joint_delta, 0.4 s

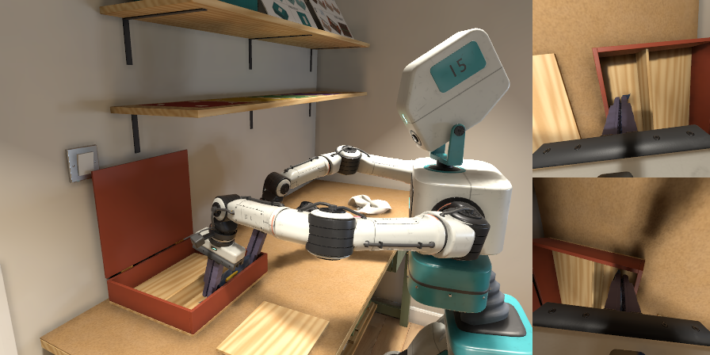R joints 101 -4 -105 58 96 -67 -18, 597 84 53, 30 14 -94, -95 17 -28, 5. L joints 101 41 -105 72 95 -70 -69, 632 284 52, 27 -5 -96, 95 -17 27, 3. Torso joints 255. Base. Camera 183 1089 596, 33 -91 -25, -94 -33 -1

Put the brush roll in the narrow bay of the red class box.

R501496478495503521499501 L489496501494489522501501
